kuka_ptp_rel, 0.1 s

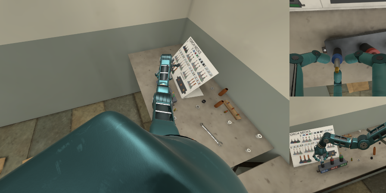R joints -40 50 58 -9 -68 -167, 558 386 86, 1 0 -100, -88 -47 -1, 36, tips 0 -27 136, 23 13 137, -23 13 136. Torso joints 679. Base. Camera 75 53 709, 34 40 -85, 76 -65 0

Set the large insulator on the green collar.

PTP_REL {A1 0.06, A2 -0.50, A3 4.70, A4 -0.13, A5 -4.09, A6 -0.21}
GRIP(38.1)
SET_thumb({thumb_x 0.0, thumb_y -1.1, thumb_z 0.0})
SET_index({index_x 0.8, index_y 1.4, index_z 0.1})
